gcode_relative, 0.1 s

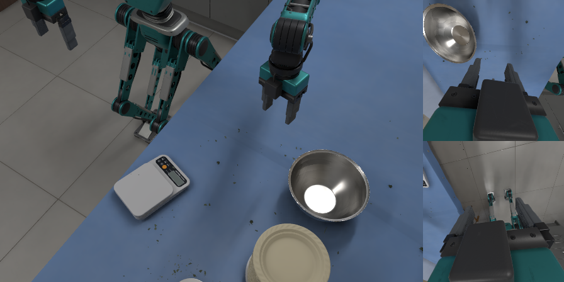R 448 29 1015, 0 0 -100, 0 -100 0, 94. L 341 620 982, 2 8 -100, -21 -97 -8, 56. Camera 901 769 1657, -49 -29 -82, -52 85 1

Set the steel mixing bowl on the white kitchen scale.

T2 G91 G1 X-2.1 Y18.0 Z-15.0 A0.4 B0.2 C-1.2 S56.0
